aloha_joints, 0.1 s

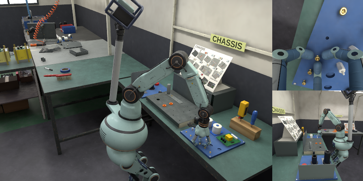R joints 49 35 111 14 29 -56, 275 -355 -1, 0 1 -100, 100 -10 -1, 20, tips 0 -18 132, 15 9 132, -16 9 132. Torso joints 251. Base. Camera -599 -1188 961, 40 80 -45, 90 -44 0
[0.858, 0.614, 1.933, 0.246, 0.511, -0.971, 0.14, 0.000, -0.018, 0.132, 0.015, 0.009, 0.132, -0.016, 0.009, 0.132, 0.251, 0.000, 0.000, 0.000]

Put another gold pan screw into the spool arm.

[0.857, 0.617, 1.933, 0.247, 0.510, -0.972, 0.08, 0.000, -0.013, 0.132, 0.011, 0.006, 0.132, -0.012, 0.007, 0.132, 0.250, 0.000, 0.000, 0.000]
